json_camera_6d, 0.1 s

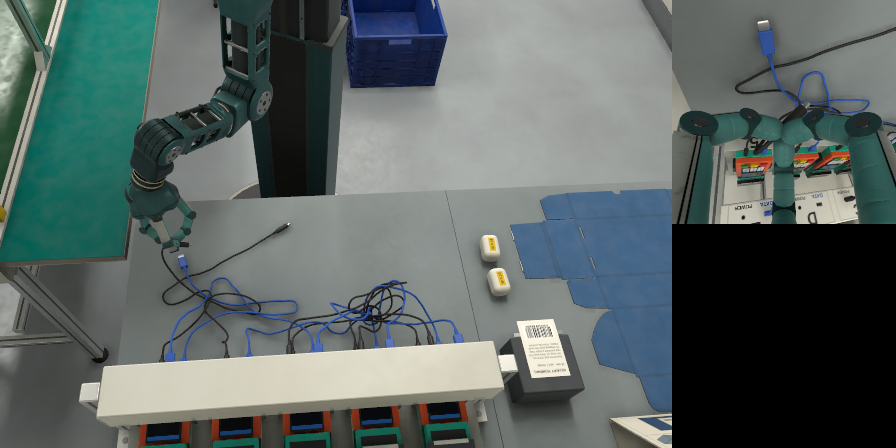R -323 42 1101, 22 79 57, 94 -1 -34, 2, tips 0 -10 137, 6 3 134, -9 5 137. Base. Camera 1086, 4 -52 -85
{"arm": {"position": [-0.323, 0.042, 1.101], "rotation": [0.265, -0.611, 0.746, 0.939, -0.014, -0.345], "gripper": 0.002, "thumb": [0.000, -0.010, 0.137], "index": [0.006, 0.003, 0.134], "middle": [-0.009, 0.005, 0.137]}, "base": [0.000, 0.000, 0.000]}

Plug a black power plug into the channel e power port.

{"arm": {"position": [-0.324, 0.047, 1.089], "rotation": [0.404, -0.534, 0.743, 0.883, 0.017, -0.468], "gripper": 0.000, "thumb": [0.000, -0.005, 0.133], "index": [0.003, 0.001, 0.132], "middle": [-0.001, 0.000, 0.131]}, "base": [0.000, 0.000, 0.000]}
